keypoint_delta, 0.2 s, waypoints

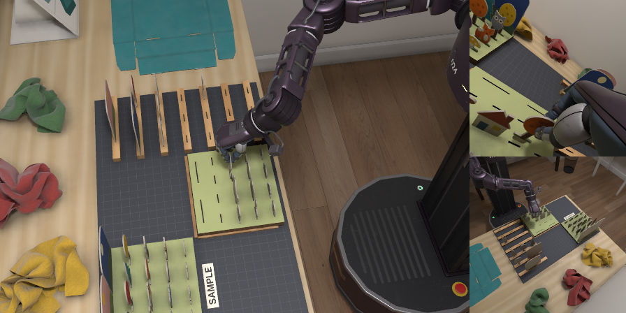R -12 1104 735, -6 100 -1, -100 -6 2, 0, tips 13 32 105, 15 43 106, 5 37 57, -9 35 51, -18 34 46. Base. Camera 1206, 0 83 56, 100 0 0

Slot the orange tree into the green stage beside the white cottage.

R499498500t501507498i501495499m500500501r500500500l500500500 B500500500
